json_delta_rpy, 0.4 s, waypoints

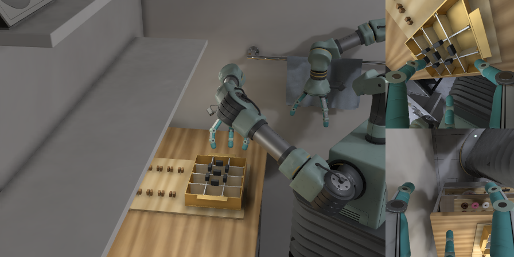R 370 -260 1021, 0 0 -100, 0 100 0, 142, tips 0 -82 147, 71 41 147, -71 41 147. L 494 95 1001, -27 39 -88, 50 -73 -47, 105, tips 0 62 147, 52 -30 147, -52 -30 148. Base. Camera -451 1290 1911, 60 -64 -48, -74 -67 -3

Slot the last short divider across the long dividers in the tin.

{"right": {"position": {"x": -0.3, "y": -0.2, "z": -0.2}}, "left": {"position": {"x": -58.7, "y": -36.1, "z": 41.9}, "rotation": {"roll": 0.1, "pitch": 0.2, "yaw": 0.1}, "grip": 1.00, "thumb": {"thumb_x": 0.0, "thumb_y": 20.9, "thumb_z": -0.4}, "index": {"index_x": 19.0, "index_y": -11.0, "index_z": -1.0}, "middle": {"middle_x": -19.0, "middle_y": -11.0, "middle_z": -1.0}}, "base": {"forward": 0.0, "left": -0.1, "turn_left": 0.0}}
